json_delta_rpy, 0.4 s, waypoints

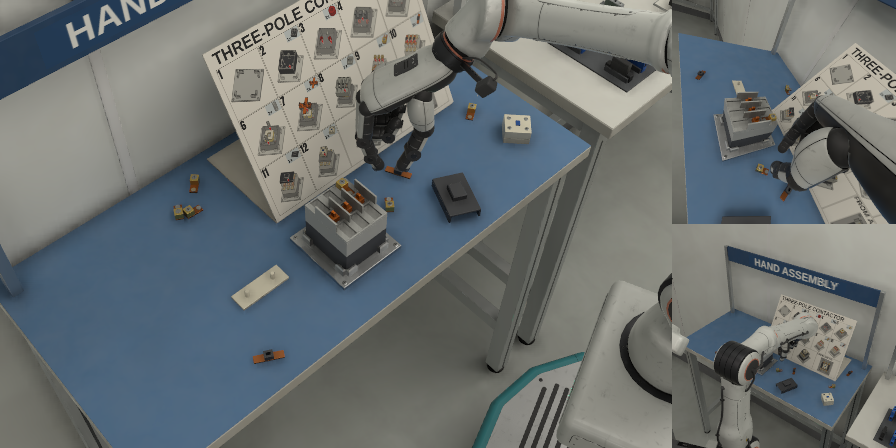R 570 -27 101, -6 15 -99, 92 40 0, 6, tips 21 47 176, 22 86 178, 9 62 106, -14 57 94, -30 55 84. Base. Camera 230 835 1115, 28 -55 -79, -89 -45 0

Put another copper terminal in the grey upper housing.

{"arm": {"position": {"x": -1.3, "y": -2.1, "z": -45.4}, "rotation": {"roll": 0.6, "pitch": 0.5, "yaw": 3.2}, "grip": 0.06, "thumb": {"thumb_x": -0.1, "thumb_y": -1.0, "thumb_z": 0.3}, "index": {"index_x": -0.3, "index_y": 1.6, "index_z": 0.3}, "middle": {"middle_x": 0.0, "middle_y": -0.1, "middle_z": -0.3}, "ring": {"ring_x": -0.2, "ring_y": 0.3, "ring_z": 0.4}, "little": {"little_x": 0.3, "little_y": 0.1, "little_z": -0.4}}, "base": {"forward": -0.2, "left": 0.4, "turn_left": 0.0}}
